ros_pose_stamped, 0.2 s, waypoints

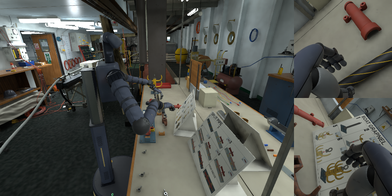R 469 -142 152, 40 9 -91, 77 51 38, 63, tips 15 8 125, 21 86 125, 4 86 125, -13 86 122, -28 88 109. L 583 390 66, -2 -5 -100, -93 36 0, 45, tips 15 -17 124, 21 -77 125, 4 -77 125, -12 -77 122, -27 -80 109. Base. Camera 13 -1102 708, 26 89 -37, 96 -29 -3
right_pose: {position: {x: 0.4692, y: -0.1416, z: 0.1523}, orientation: {x: 0.478, y: 0.853, z: 0.138, w: 0.157}}
right_gripper: {position: 0.0634}
right_thumb: {thumb_x: 0.0148, thumb_y: 0.0077, thumb_z: 0.1245}
right_index: {index_x: 0.0209, index_y: 0.0863, index_z: 0.1249}
right_middle: {middle_x: 0.0038, middle_y: 0.0858, middle_z: 0.1254}
right_ring: {ring_x: -0.0127, ring_y: 0.0862, ring_z: 0.1215}
right_little: {little_x: -0.0277, little_y: 0.0883, little_z: 0.1093}
left_pose: {position: {x: 0.5829, y: 0.3904, z: 0.0660}, orientation: {x: 0.565, y: -0.825, z: 0.014, w: 0.020}}
left_gripper: {position: 0.0448}
left_thumb: {thumb_x: 0.0151, thumb_y: -0.0170, thumb_z: 0.1240}
left_index: {index_x: 0.0210, index_y: -0.0770, index_z: 0.1254}
left_middle: {middle_x: 0.0041, middle_y: -0.0767, middle_z: 0.1253}
left_ring: {ring_x: -0.0124, ring_y: -0.0773, ring_z: 0.1217}
left_little: {little_x: -0.0275, little_y: -0.0796, little_z: 0.1094}
base: {forward: 0.0000, left: 0.0000, turn_left: 0.000}

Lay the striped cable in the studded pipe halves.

right_pose: {position: {x: 0.4690, y: -0.1417, z: 0.1525}, orientation: {x: 0.478, y: 0.853, z: 0.138, w: 0.157}}
right_gripper: {position: 0.0631}
right_thumb: {thumb_x: 0.0146, thumb_y: 0.0072, thumb_z: 0.1247}
right_index: {index_x: 0.0209, index_y: 0.0856, index_z: 0.1251}
right_middle: {middle_x: 0.0038, middle_y: 0.0860, middle_z: 0.1254}
right_ring: {ring_x: -0.0127, ring_y: 0.0863, ring_z: 0.1215}
right_little: {little_x: -0.0277, little_y: 0.0889, little_z: 0.1091}
left_pose: {position: {x: 0.5851, y: 0.3898, z: 0.0534}, orientation: {x: 0.561, y: -0.827, z: 0.014, w: 0.021}}
left_gripper: {position: 0.0445}
left_thumb: {thumb_x: 0.0153, thumb_y: -0.0173, thumb_z: 0.1244}
left_index: {index_x: 0.0209, index_y: -0.0772, index_z: 0.1254}
left_middle: {middle_x: 0.0041, middle_y: -0.0761, middle_z: 0.1249}
left_ring: {ring_x: -0.0125, ring_y: -0.0771, ring_z: 0.1217}
left_little: {little_x: -0.0274, little_y: -0.0798, little_z: 0.1095}
base: {forward: -0.0001, left: 0.0000, turn_left: 0.000}
